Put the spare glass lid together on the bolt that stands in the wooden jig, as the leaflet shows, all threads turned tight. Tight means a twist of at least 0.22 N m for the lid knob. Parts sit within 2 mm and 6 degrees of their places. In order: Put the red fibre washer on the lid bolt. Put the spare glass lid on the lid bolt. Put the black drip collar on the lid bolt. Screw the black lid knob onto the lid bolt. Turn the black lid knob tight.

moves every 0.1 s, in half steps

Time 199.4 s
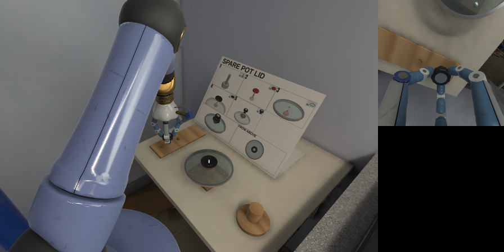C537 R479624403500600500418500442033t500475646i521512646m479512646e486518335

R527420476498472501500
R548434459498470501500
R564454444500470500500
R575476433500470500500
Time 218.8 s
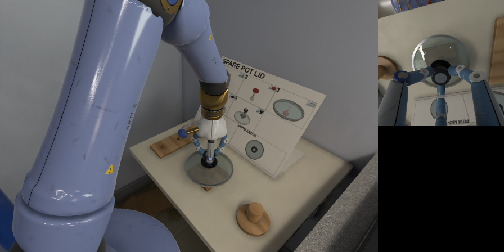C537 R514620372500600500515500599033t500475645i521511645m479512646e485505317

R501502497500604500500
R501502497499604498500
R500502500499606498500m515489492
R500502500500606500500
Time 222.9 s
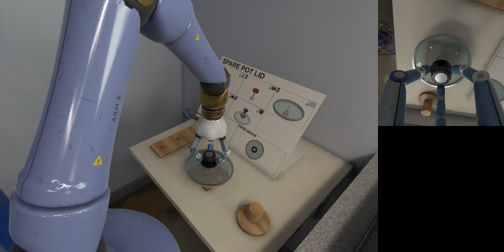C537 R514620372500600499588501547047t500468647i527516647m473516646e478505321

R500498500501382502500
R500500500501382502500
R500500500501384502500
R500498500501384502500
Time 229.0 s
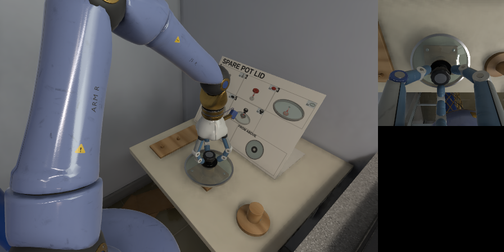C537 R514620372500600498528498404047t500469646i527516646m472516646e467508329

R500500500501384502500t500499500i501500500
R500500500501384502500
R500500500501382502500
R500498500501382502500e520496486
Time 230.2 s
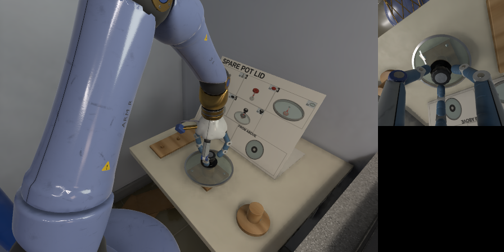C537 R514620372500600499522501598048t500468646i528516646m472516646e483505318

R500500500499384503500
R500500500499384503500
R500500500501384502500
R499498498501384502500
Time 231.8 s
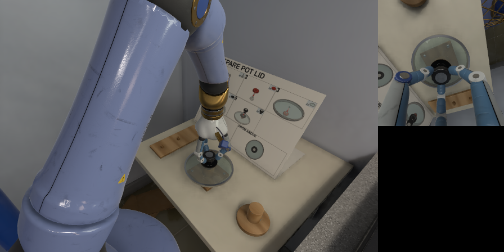C537 R514620372500600499404501528035t500475647i522512647m478513647e492506313

R500502500500552500500t500512494i483490490m515490491
R500502500500574500500t500513494i482491491m516490492
R500500500499594498500
R500500500499602498500m515490493
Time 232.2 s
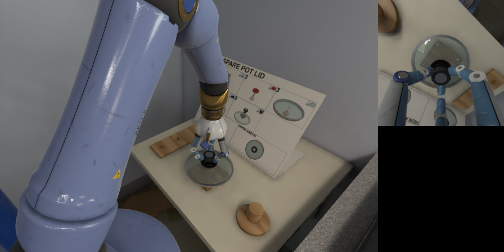C537 R514620372500600499436501577033t500475645i521512646m479513645e489505315

R500502500499604498500i483491492
R502502499500604500500
R502504499499602498500
R500504500499604498500
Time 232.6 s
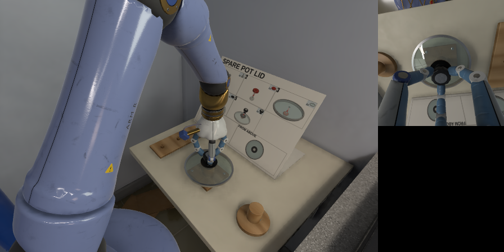C537 R514620372500600499508501600033t500476645i521512645m479513645e485505318

R500502500499604498500
R502502499499604498500
R502502499499604498500
R502502499501602497500
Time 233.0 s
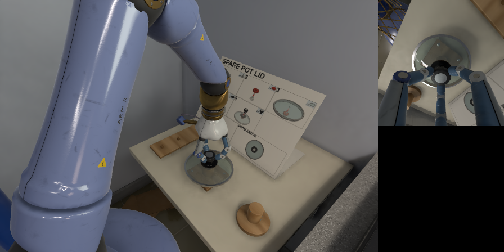C537 R514620372500600499576501565033t500475645i521512645m479512645e480505321

R500502500501604497500
R500502500499604498500
R502502499499604498500
R502502499499604498500
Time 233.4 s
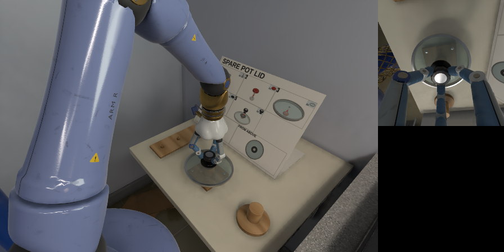C537 R514620372500600499600500492033t500475645i521511645m479512645e476506324

R500502500499602498500m514489492
R500502500499602498500
R500502500499602498500
R502502499499588498500
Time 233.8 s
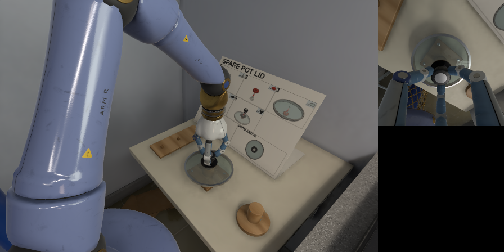C537 R514620372500600499567499426033t500475645i522511645m479513645e471507327

R502502499499570498500
R500502500499562498500i482494492
R500504500499560498500
R502502499499560498500m512488493
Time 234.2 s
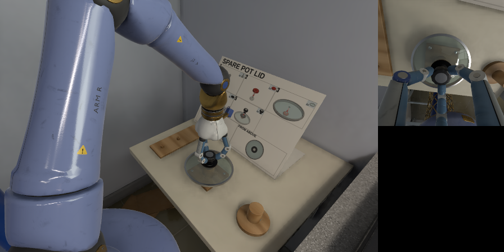C537 R514620372500600499527499404033t500475645i523510646m480513645e468508329

R502502499499558498500
R502502499500544500500i480495492m511486493
R502504499500530500500
R502502499500524500500i480498492m510484493
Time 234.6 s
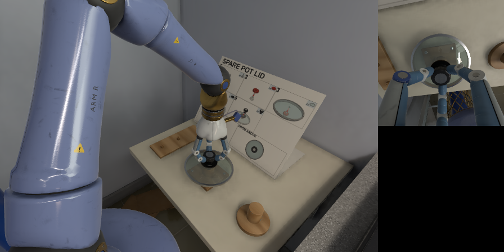C537 R514620372500600499498499400033t500475645i523508645m481515645e466508330

R500502500499522498500
R500504500499520498500i480500492m509482492
R500502500500522500500
R500502500500522500500i479501492m509480492
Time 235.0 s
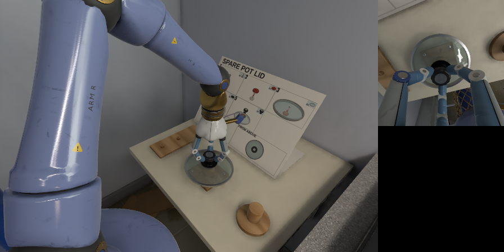C537 R514620372500600499483499401033t500476645i522508645m480515645e464509331

R500502500500522500500
R500502500500522500500i479502493m509479492
R501502502500522500500
R500500500500496500500
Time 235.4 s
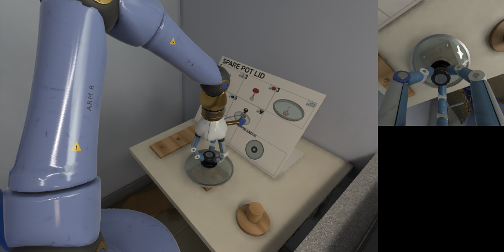C537 R514620372500600499471499404033t500476645i522509645m480515645e463509332

Ri479503493m509478492
hold
hold
hold
R498500501500498500500t500509497i487499495m509486494
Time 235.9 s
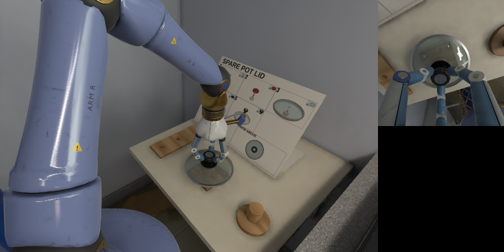C537 R514620372500600499477499403033t500476645i520511645m478513646e464509331

R498500501500496500500t500503499i496500499m503496499
R498500501500496500500t500499500i501500500m500501500
R498502501500494500500t500499500i501501500m499501500
R500502500500494500500t500498500i501501500m498500500
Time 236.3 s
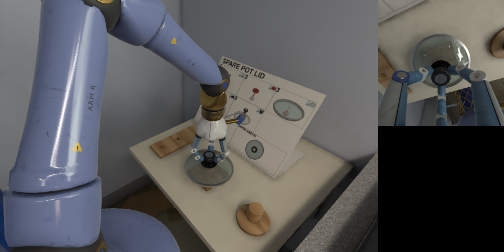C537 R514620372500600499481499402037t500474645i523511646m477515646e464509331

R500500500500494500500t500498500i501501500m498500500
R500494500t500493500i506505500m494503500
R499486498500498500500t500487500i513510500m489506500
R499474496503496497500t500487501i513509501m489506501
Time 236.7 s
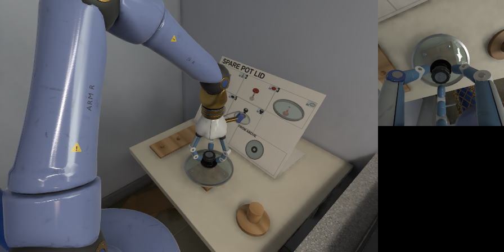C537 R514618372501600499484499401056t500464646i531518646m469519646e464508330

R499462496509492494500t500491501m492504501
R496448495513488490500
R495440493514486488500
R495436493514484486500
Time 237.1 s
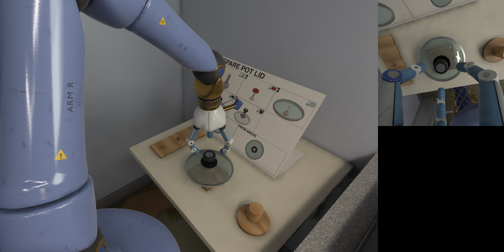C537 R513607371508599510493510401069t500458647i537521647m464521647e461501319

R498438494514484486500
R498438494514484488500m499500500
R498438494514484488500
R496450495516484487500
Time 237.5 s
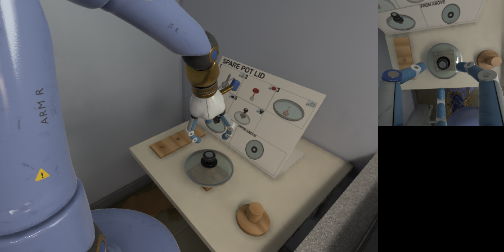C537 R513593370516596523507522403069t500458647i537521647m463521647e460493302

R497464497516484487500
R499478496514484488500
R499490498514484488500
hold
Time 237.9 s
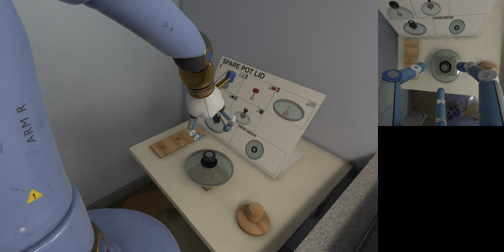C537 R513589370521591535520531407069t500458647i537521647m463521647e461491290

R499498498503498497500
R500500500
hold
R500500500
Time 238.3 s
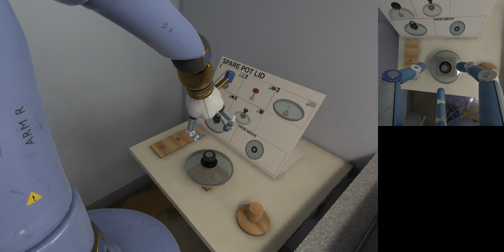C537 R513589370522591536521531407069t500458647i537521647m463521647e462491289

hold
hold
hold
hold
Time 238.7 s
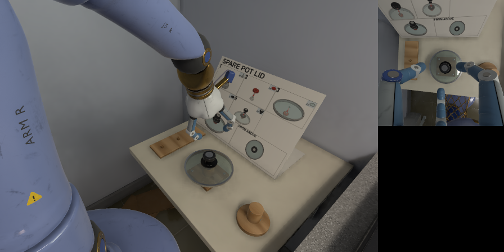C537 R513589370522591536521531407069t500458647i537521647m463521647e462490289

hold
hold
hold
hold
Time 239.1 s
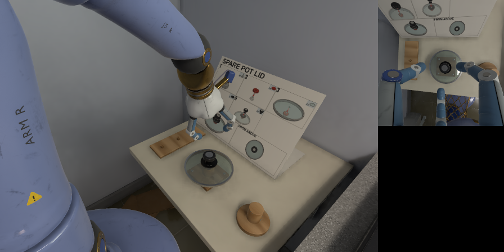C537 R513589370522591536521531407069t500458647i537521647m463521647e462491289

done
